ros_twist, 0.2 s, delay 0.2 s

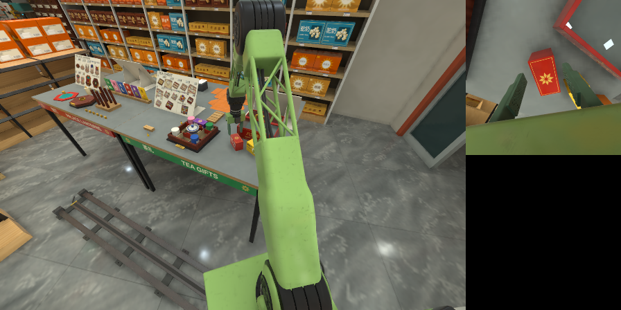R 882 -92 92, 0 0 -100, 9 -100 0, 68. Base. Head -16 43. Camera 19 172 745, 70 -20 -69, -28 -96 0

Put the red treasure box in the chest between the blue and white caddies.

twist: {linear: {x: 0.001, y: 0.005, z: -0.053}, angular: {x: 0.00, y: 0.00, z: 0.00}}
gripper: {position: 0.068}
cmd_vel: {linear: {x: 0.000, y: 0.000}, angular: {z: 0.00}}
head: {pan: 0.00, tilt: 0.00}
